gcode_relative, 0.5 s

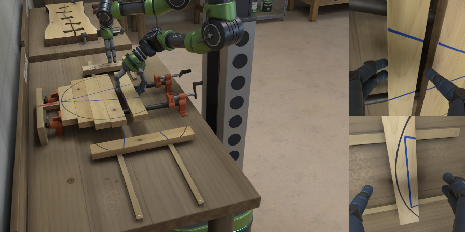R 309 -391 78, 0 15 -99, 1 99 15, 121, tips 0 -70 146, 12 69 147, -12 69 147. L 302 -2 84, 27 -2 -96, 96 -1 27, 64, tips 0 41 145, 12 -40 146, -12 -40 147. Base. Camera 546 1368 799, -26 -81 -52, -95 31 -2

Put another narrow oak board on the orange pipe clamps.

T1 G91 G1 X0.0 Y0.0 Z0.0 A0.0 B0.0 C0.0 S121.2
T2 G91 G1 X21.3 Y-1.6 Z-0.9 A0.1 B-0.1 C0.1 S62.6
